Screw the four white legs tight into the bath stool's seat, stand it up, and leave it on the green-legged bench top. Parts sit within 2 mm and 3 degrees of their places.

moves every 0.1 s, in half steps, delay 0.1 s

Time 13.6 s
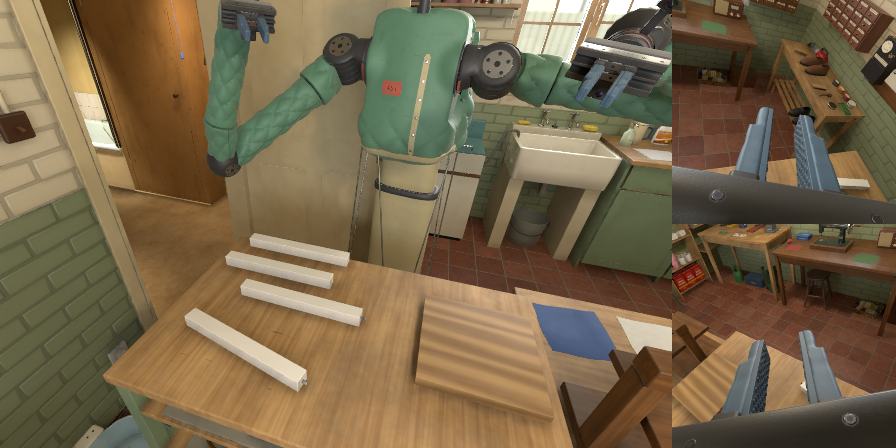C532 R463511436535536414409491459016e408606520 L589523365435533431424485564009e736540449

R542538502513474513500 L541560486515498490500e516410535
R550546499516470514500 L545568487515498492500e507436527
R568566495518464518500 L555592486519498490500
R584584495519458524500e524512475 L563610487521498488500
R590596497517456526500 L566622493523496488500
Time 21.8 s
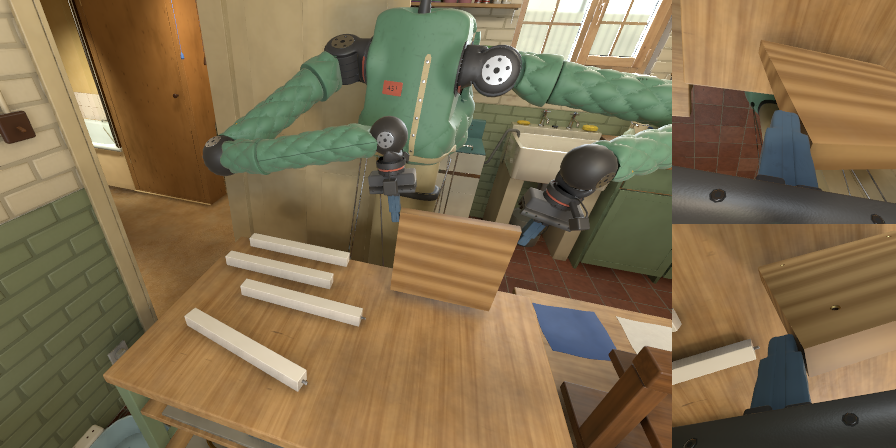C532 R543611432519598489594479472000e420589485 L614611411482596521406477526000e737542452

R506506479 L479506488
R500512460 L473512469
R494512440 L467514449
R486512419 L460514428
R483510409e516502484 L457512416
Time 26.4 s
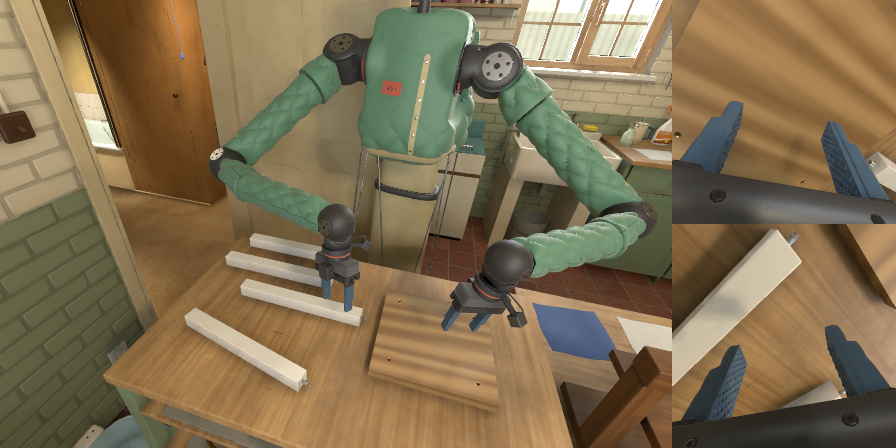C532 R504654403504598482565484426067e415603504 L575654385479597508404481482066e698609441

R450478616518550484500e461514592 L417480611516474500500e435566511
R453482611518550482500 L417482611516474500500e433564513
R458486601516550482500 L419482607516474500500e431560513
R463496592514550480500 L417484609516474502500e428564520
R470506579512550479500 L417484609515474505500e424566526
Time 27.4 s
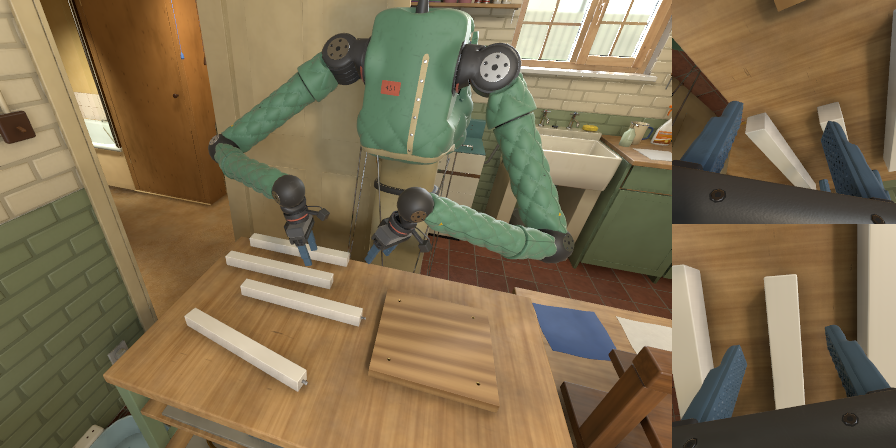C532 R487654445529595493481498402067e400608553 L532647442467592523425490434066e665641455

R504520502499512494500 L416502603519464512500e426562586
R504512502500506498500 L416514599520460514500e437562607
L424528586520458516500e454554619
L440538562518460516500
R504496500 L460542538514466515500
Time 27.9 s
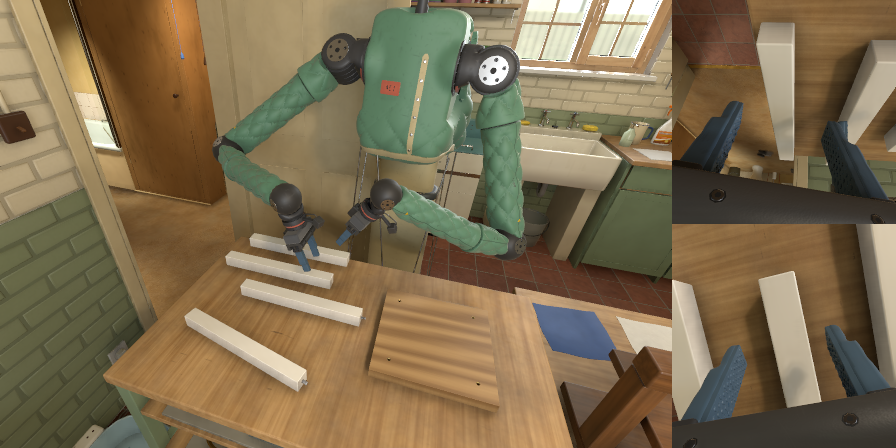C532 R487659446533594490471500404067e401611557 L509650467450583524452497412066e648657480

L478536518507476511500
L490528505503486508500
L496514500
L500504500
hold
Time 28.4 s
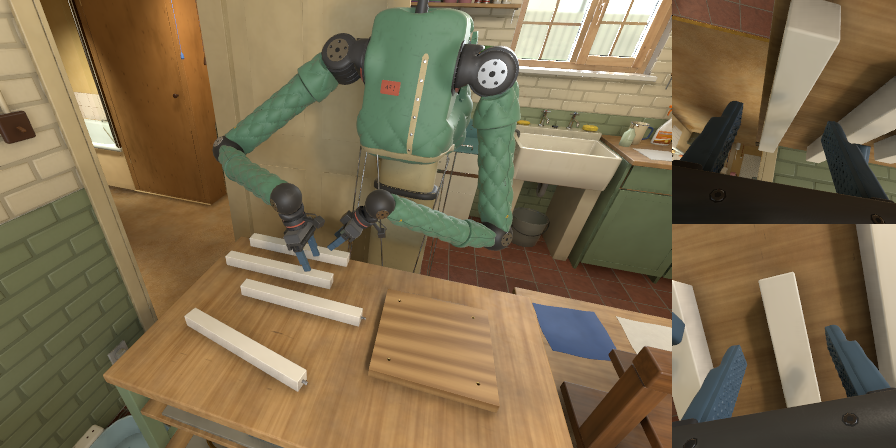C532 R487659446533594490471500404067e401611557 L502658473439577519470500405066e649661496

hold
hold
hold
R504498500 L506498499
R506498499 L506498497
R506496499
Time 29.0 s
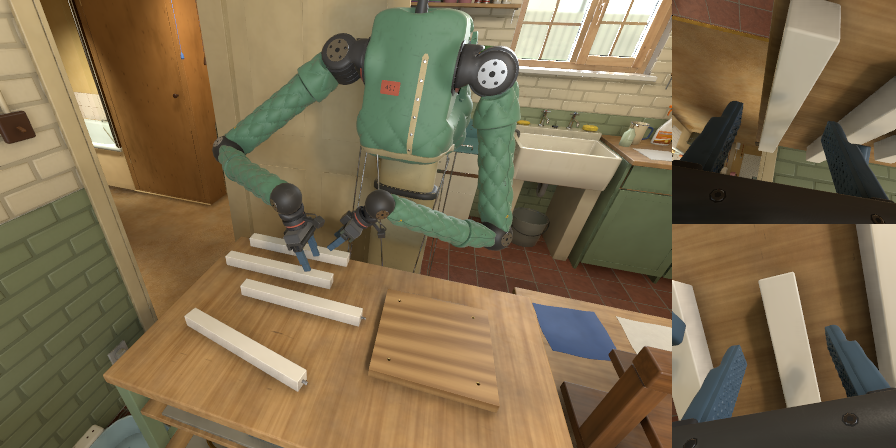C532 R487659446533594490471500404067e401611557 L502658473439577519470500405066e649661496

hold
hold
hold
R504508500 L502508502
R508520497 L500520500
R512538497 L496538500502498500500e497502512
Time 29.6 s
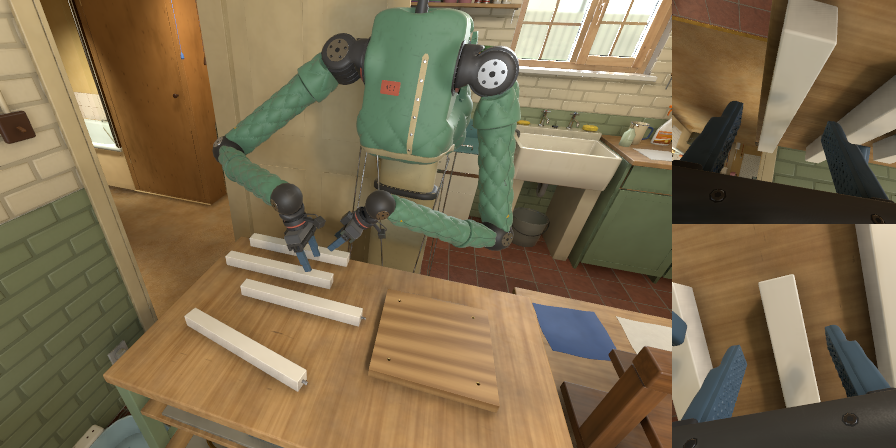C532 R488659446533594490471500404067e401611556 L503658472439577519470500405066e650661496

R512548495 L492548501e498504516
R510552497 L490552503e497504514
R508546499 L492544503e497502506
R506534499 L494532503e496502504
R506518499500500502460 L498518502500500502460
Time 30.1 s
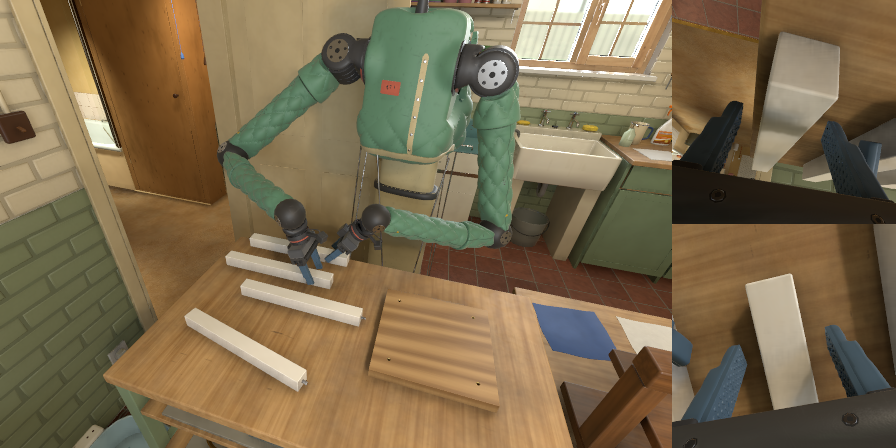C532 R490672444533594490471500404067e405616556 L500671473439577519471501404066e650661500

R504508502500500502460 L500508502500500502460
R504502502500500500460 L502504502500500500460
R502498502500500500460 L502500502500500500460
R502498500500500500490 L502498502498500500490
R502498500500500500490 L502498502500500500490
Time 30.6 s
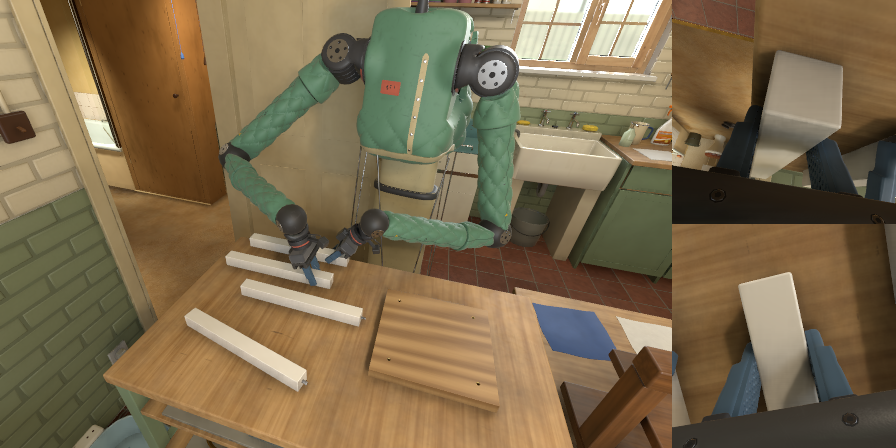C532 R490675444533594490471500404036e406617556 L500674473438576519471500404036e650661501

R502498500500500500490 L502498502500500500490
hold
hold
hold
R502488502
R502476502
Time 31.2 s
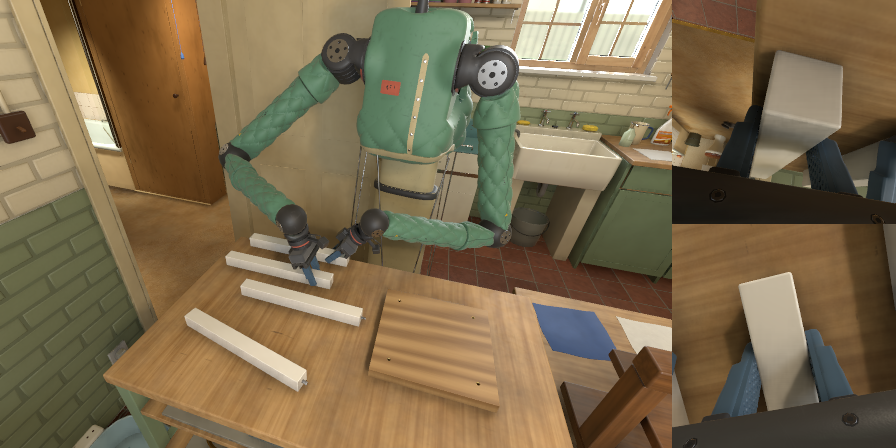C532 R490675444533594490471500404036e406617556 L500674473438576519471500404036e650661501

R502456502
R502438500500500502500 L502496500
R507414493498496498500 L502488500
R514400484497492492500 L502476500
R529390467496482482500 L502458502
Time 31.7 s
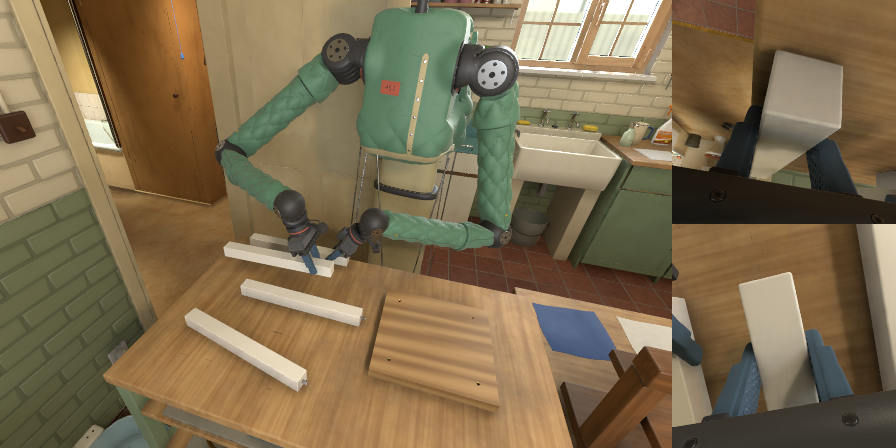C532 R491660443536593489472500404036e403614555 L500673473439577519471500404036e650661500

R541390450495474472500 L502440498
R548388439495472466500 L505428475e479500470
R550386437496472464500 L509428447
R550384439496474462500 L515442414500498502500
R548384443498476460500 L523458391500494498500
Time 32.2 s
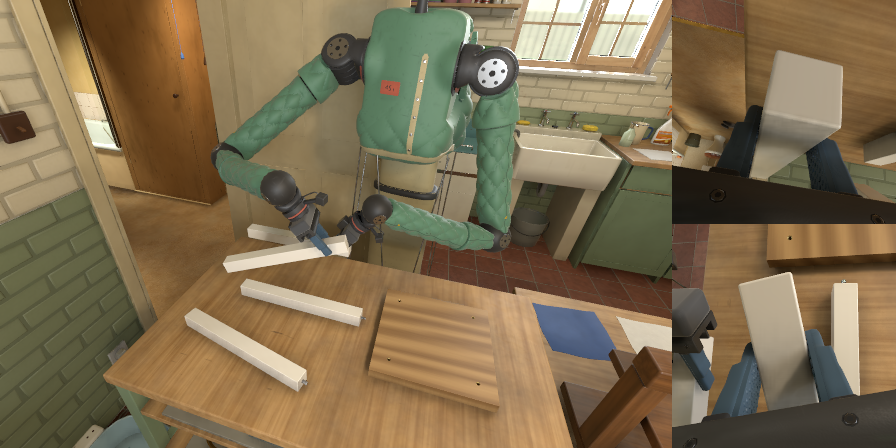C532 R501632429563578497494500400036e405612540 L500658466440577519471500404036e646661494

R547382445502476458500e545516415 L532464378499490494500e491484429
R546382443504474457500 L536462382497488492500
R548384443505472455500 L544454385497484488500
R548388443507474453500 L551446392497482486500
R548398443509474453500 L558438401496480482500e495474428
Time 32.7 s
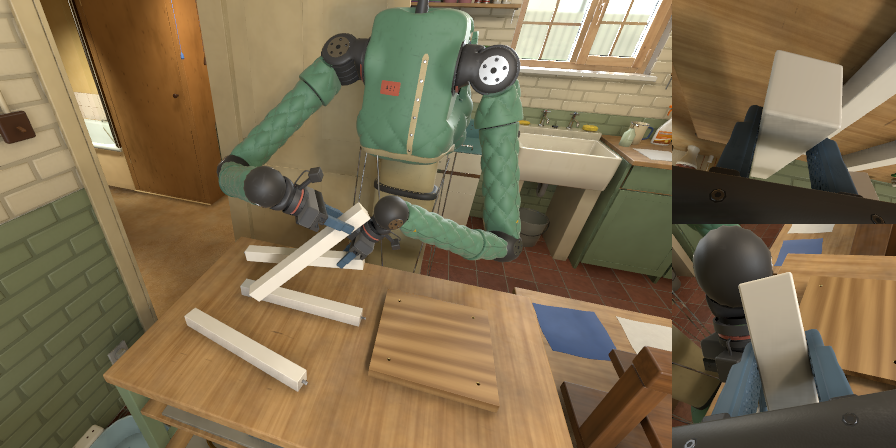C532 R513602414587546516518501402036e417615518 L510649435446584511481501402036e645656474

R546408443511474455500 L565430411496480480500e492470426
R546416441513472454500 L572420418498480476500e504454405
R542428441516472458500 L573418430497482474500e528428379
R542440441520472460500 L578416440499484472500e555394354
R542450439520472460500 L583416447501482472500e565376354
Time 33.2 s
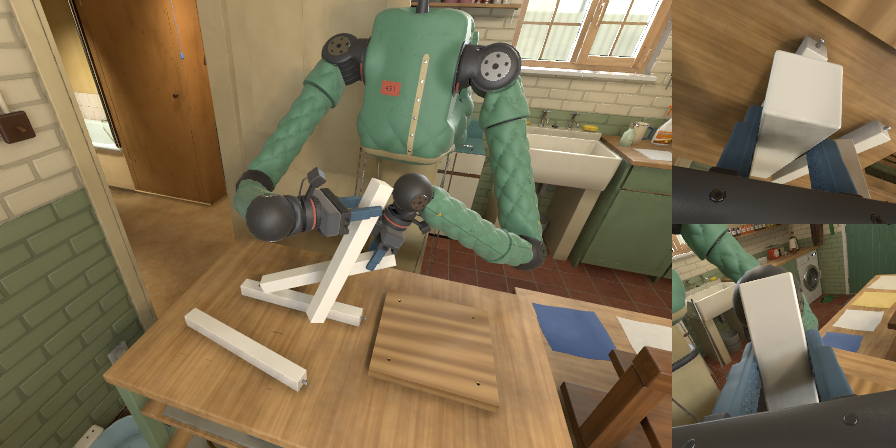C532 R524581398591503542542500409036e439618493 L527631413467594501498500400036e648645451

R542466435520470464500 L588416455501482472500e571366370
R543474431521468468500 L591418464501482472500e571362388
R542494435519468474500 L598418472503482470500e578352401
R536516444512472483500 L600422480505482471500e578354422
R526530459507480491500e553432428 L599428488505482473500e579360444
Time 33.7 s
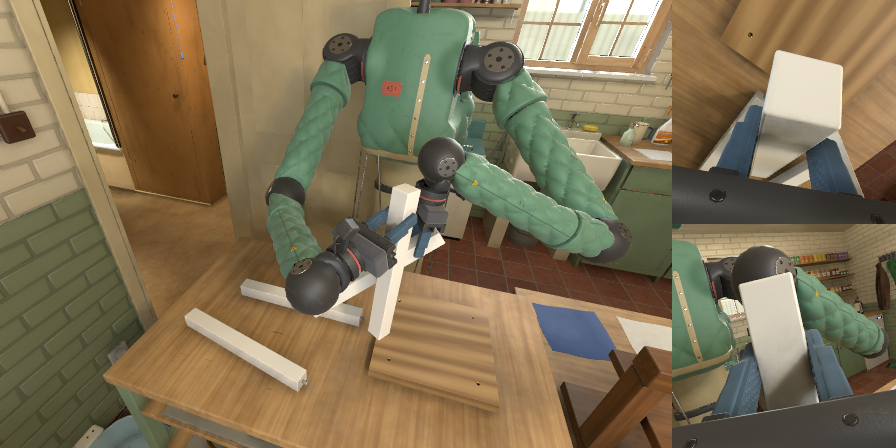C532 R535576379572469562565500424036e467613470 L551611402495600499513500401036e666610419

R518534476504486498500e497408436 L598434494503482474500e582360459
R503534490e466402447 L595442500503484476500e576372474
R496526496e478424460 L591444507505484475500e575374482
R494518501e497450470 L592448511508484477500e571372491
R498510504e510470477 L579454510508486479500e560380496
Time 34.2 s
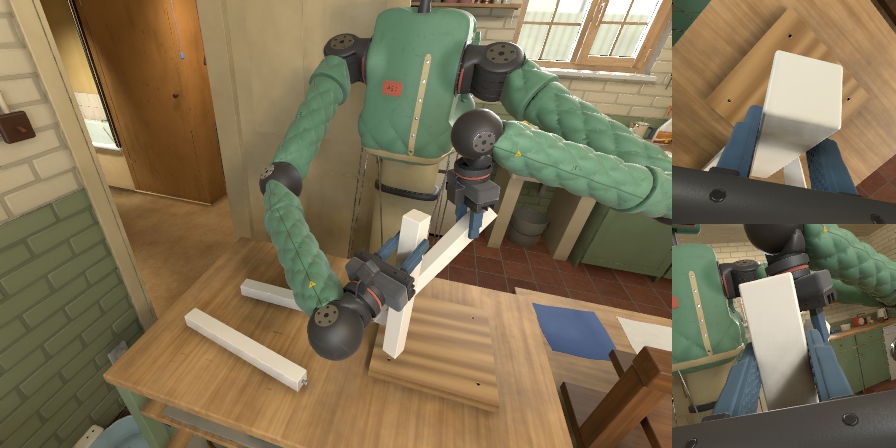C532 R539585373565465567572500430036e466597459 L577596400520598505527500404036e686575408

L565460509506486481500e542394498
L555464510506486481500e528402497
L550468513506488483500e526410501
L541470512508488483500e514414499
L533470511508488481500e503414494
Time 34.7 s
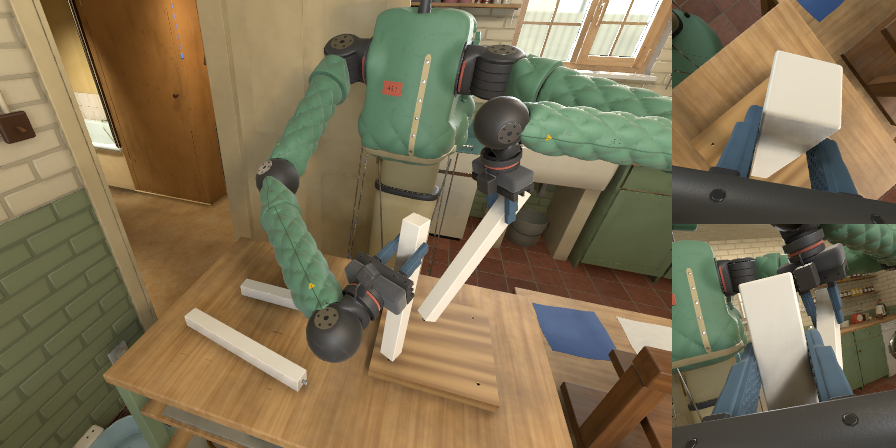C532 R539586373566466567572500430036e464594458 L593588402536592515538500407036e697547408

L525470511508488481500e495416490
Re527494485 L523472512508488481500e491420493
L517474510510484479500e481422488
L509476509514480476500e466420481
L503476510515476474500e456420478
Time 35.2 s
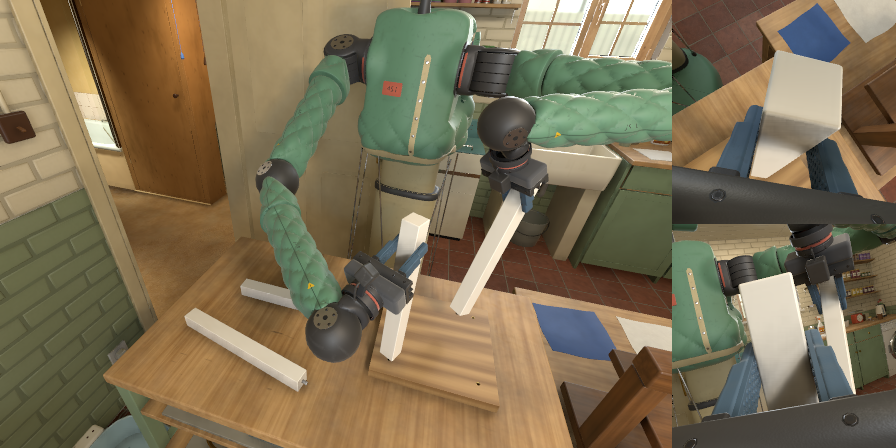C532 R539586373566466567572500430036e464595458 L600582404551581529549500413036e697525407

R498496504 L501490510515472474500e460444480
L497508510516468478500e466476481
L497530510512472485500e472496483
L497544508507478491500e474496485
L499542506502486496500e476498486
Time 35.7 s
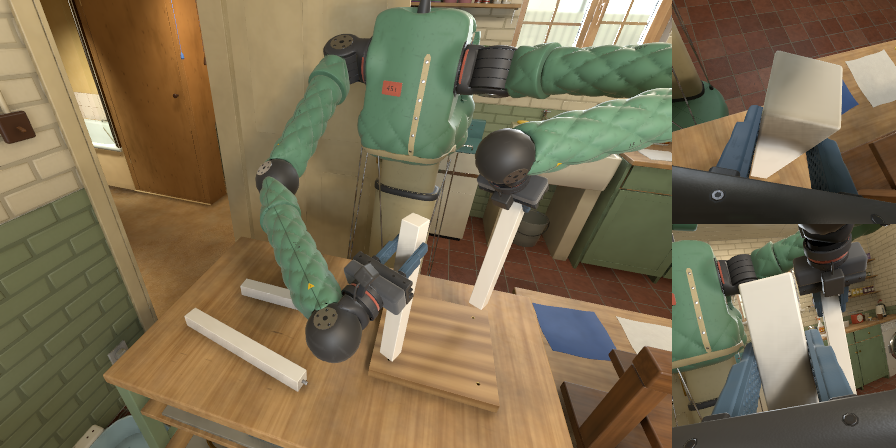C532 R539586373566466567572500430036e464594458 L600584406555565552569500428036e690512403

L498528504
L498512504
hold
hold
hold
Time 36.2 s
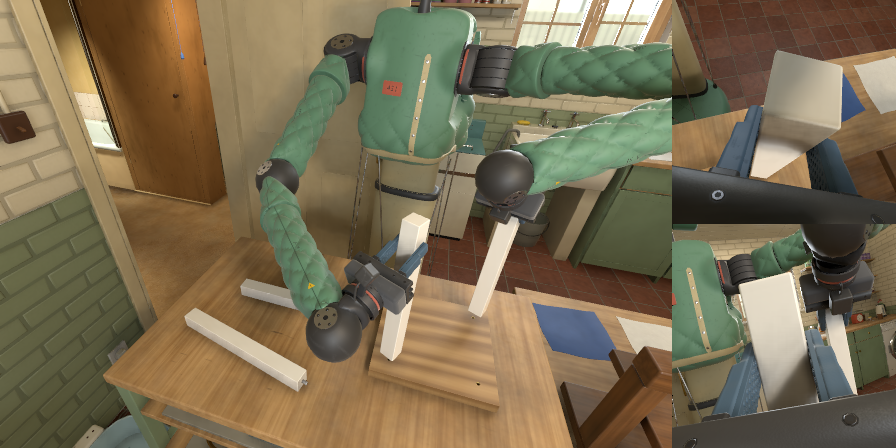C532 R539586373566466567572500430036e464594458 L601590406553565555572500431036e688512402

hold
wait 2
R497494506 L495494507
hold
hold
R499496506
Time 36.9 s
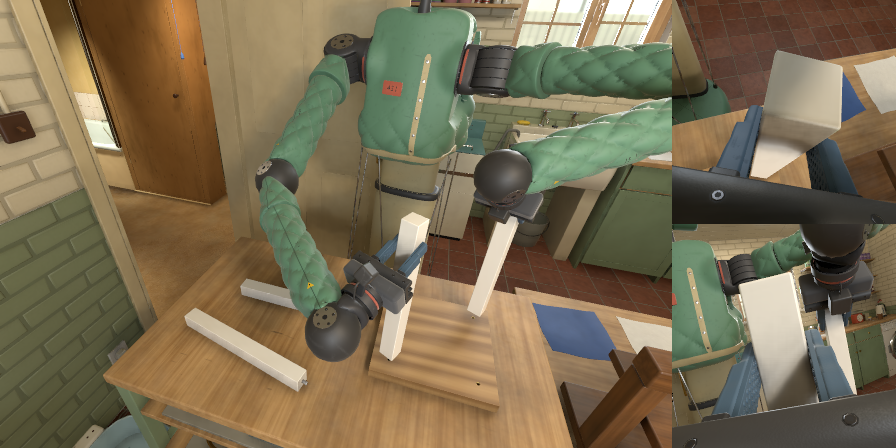C532 R538586373566466567572500430036e463594458 L600590406553565555572500431036e688512402

hold
hold
R498496504 L498498502
R500500504 L498502502
R500504504e526488481 L496504502
R501506506e520484482 L496506502
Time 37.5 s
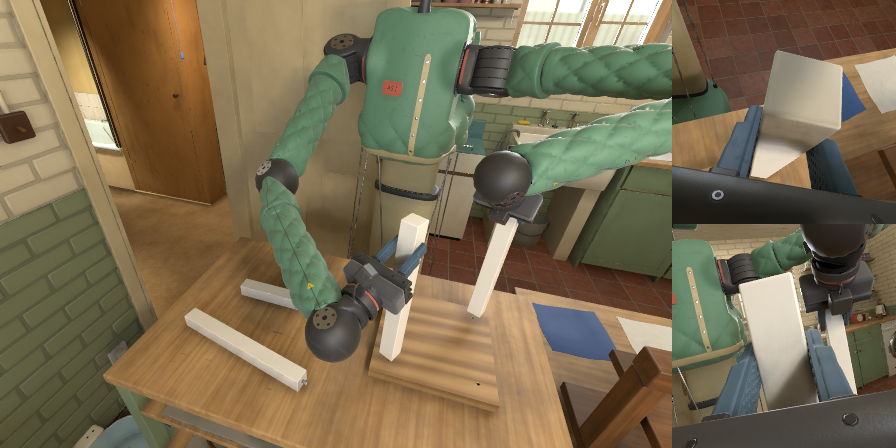C532 R538587373566466567572500430036e463595459 L600591406553565555572500431036e688513402

R499506506e520482480 L498506502
R498504504e522482480 L498504504
R498500504e524484479 L498500504
hold
hold
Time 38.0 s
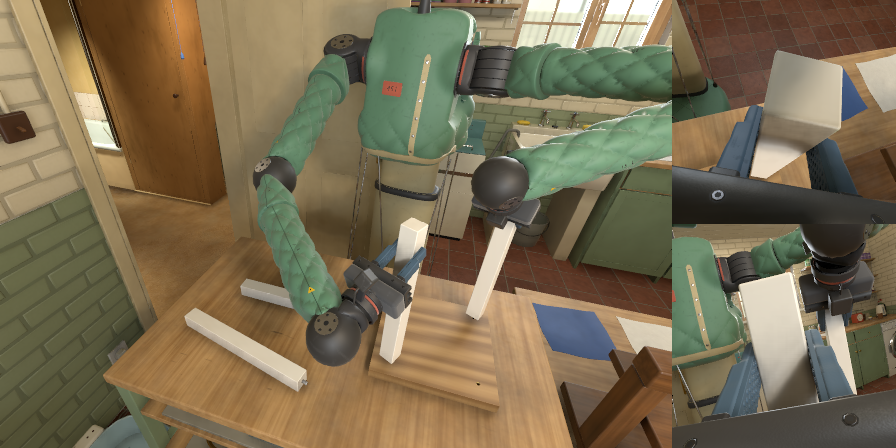C532 R538589374566466567572500430036e462592458 L600593406553565555572500431036e687514402

R500498504 L500496504
R500500504e528488481 L500498504
R501502506e524486481 L498500502
R498502504e524482481 L498500502
R498500504e524482479 L498500504
R498500504e524484481 L498500504
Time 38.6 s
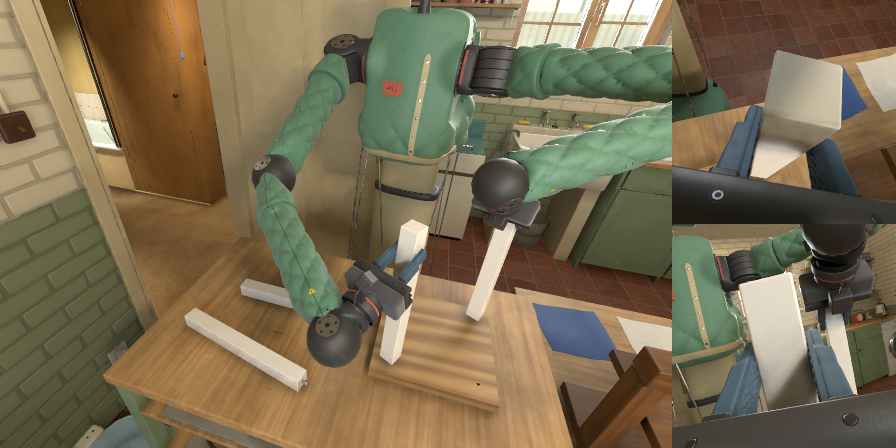C532 R539590374566466567572500430036e461591457 L600594406553565555572500431036e687514402

R498500504500504500500e519492488 L498500504500506498500
R500502504500512500500e510504495 L498500502500512498500
R500502502500524500500 L500500502500524500500
R500502502500534500500 L500500502500534500500
R498502500500540500500 L498500502500540500500e460496480
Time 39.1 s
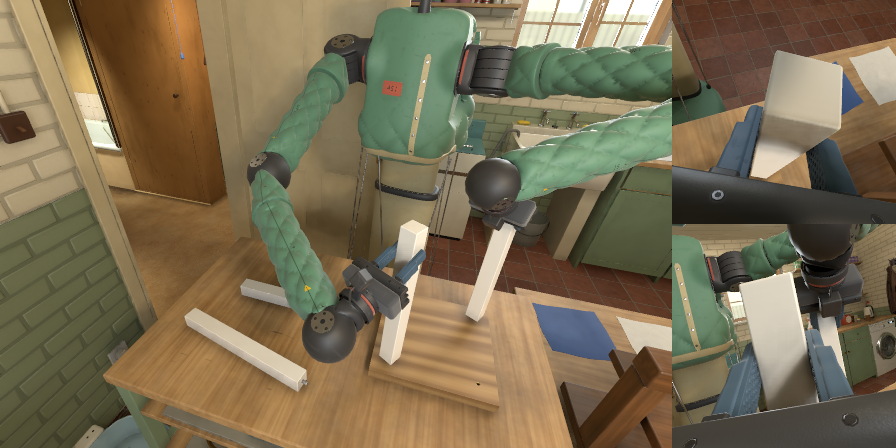C532 R539590374571466562566500425036e457591459 L600595406558565550565500424036e684514400

R500502498500542500500 L498500502500542500500
R502502498502542500500e458526543 L500500502500540500500e456470482
R502502498502542500500 L502500502500540500500e454462485
R500500500502542500500 L502500500502540500500
R500500500502542500500 L502500500500540500500
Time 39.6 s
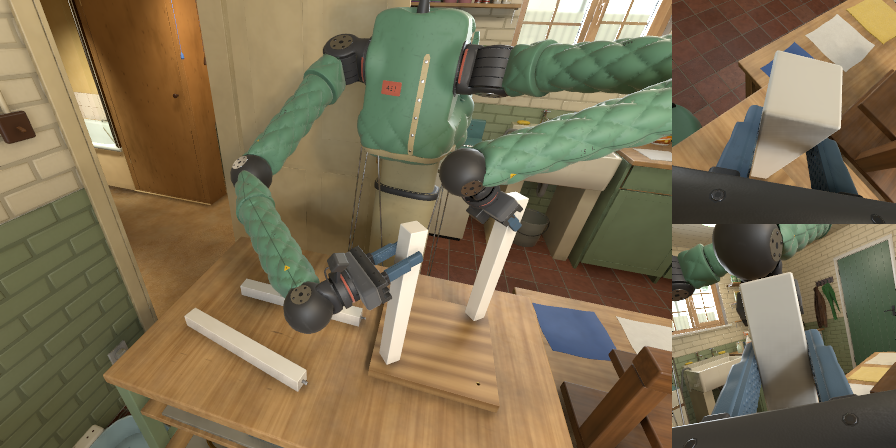C532 R539590373588466533535499406036e442598472 L600595406572564526535499406036e676508397

R500500500502538500500 L502500502500536500500
R500500500502530502500 L500498502500530500500e475492491
R500496500502518502500 L500494502500518500500e479484494
R498492502 L498490502e479480496
L498490504e486486497
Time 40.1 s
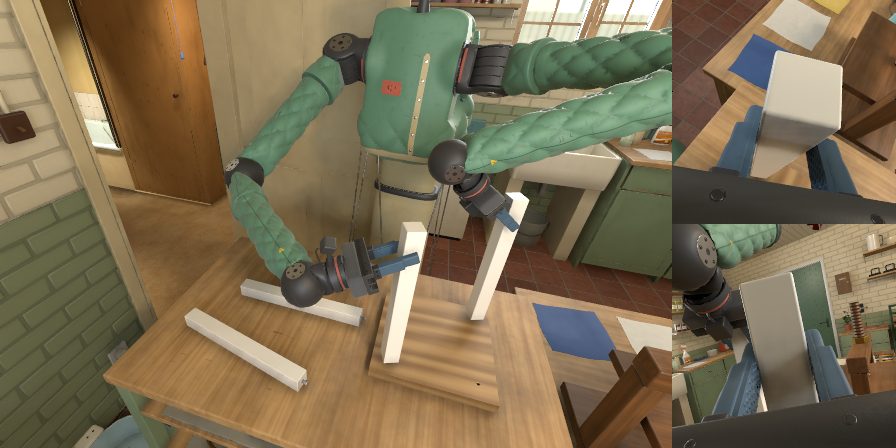C532 R539590372594466508508499400036e434604484 L600595405576565506508500400036e672505396

hold
R499490506500500500500
hold
R499492506500500500530 L497492506500500498530
R499494506 L498494504500500498500
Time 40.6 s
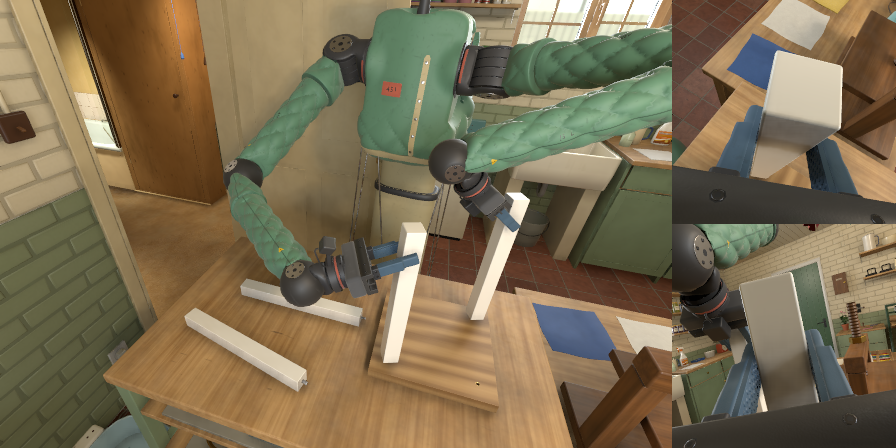C532 R539590372594466506507500400036e433604484 L600595405576565505507500400036e672503396

R500496504 L498496504
hold
R500500502500500502500 L500498502500500502500
R502496502499500510500 L502494500499500510500
R506490503498500522500 L502490502498500522500
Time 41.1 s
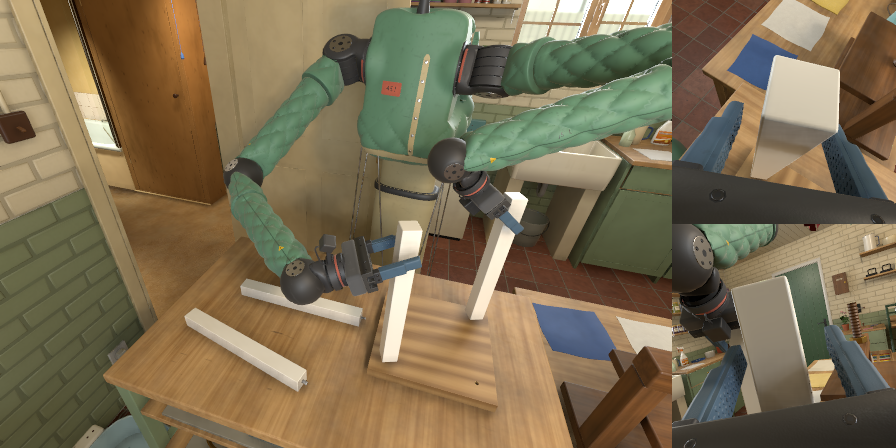C532 R539590372594466506507500400066e433604484 L600594406576565505507500400066e672503396

R513488505497500545500e460406466 L505488506498500540500
R513490507495500565500e445364457 L507486507496498559500
R511492509494500579500e457360454 L503488508491488569500
R507498507495500589500e479380454 L497490506489476573500
R502500504493498593500e505400449 L490492503487458566500
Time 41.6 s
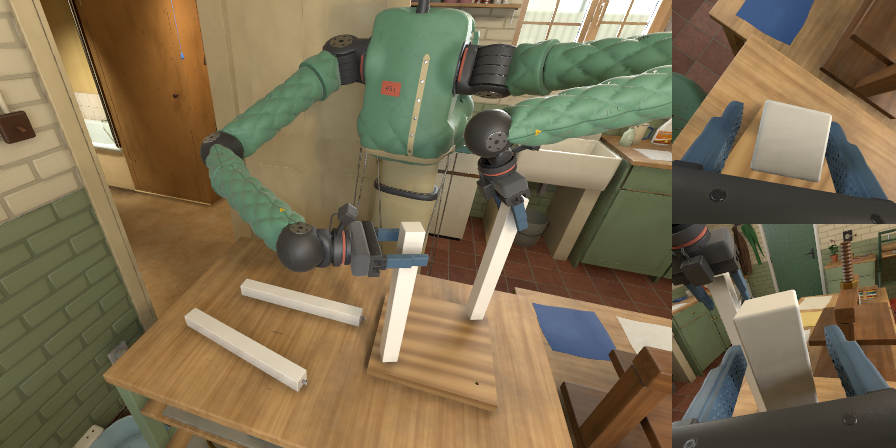C532 R542589373599509507507500400066e422580478 L601592406544590504511499401066e698507410

R494502501492494599500e528406437 L486496499484434556500
R486506501488488600500e547402427 L486498499484418538500
R478508502484476602500e562376417 L488500499488406521500
R474508503480462597500e574358416 L492498501493400509500
R474504503475446589500 L496498504496398504500
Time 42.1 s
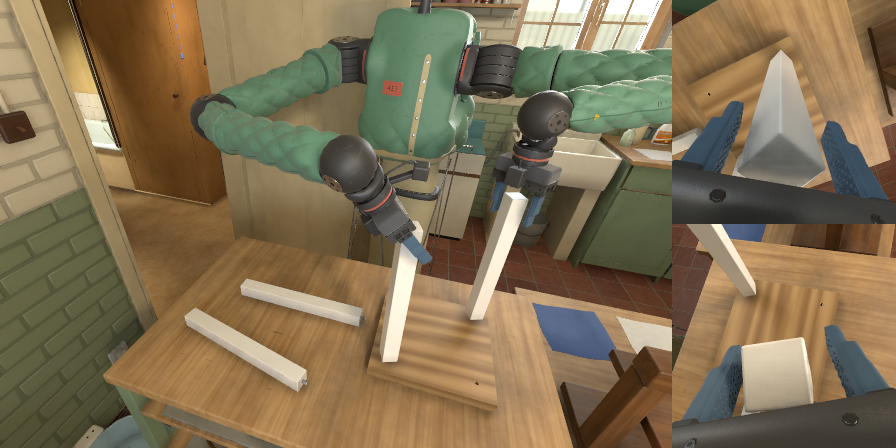C532 R541590373557581509516499401066e426553464 L599591405502600501565499424066e720518428

R478502502471432573500 L501496506498404502500
R486496503473412551500 L501496506500412500500e495500494
R492496503481402528500 L498496504500432500500
R492498503491396511500 L494496505500454500500
R494498505496398502500 L494496505500472500500
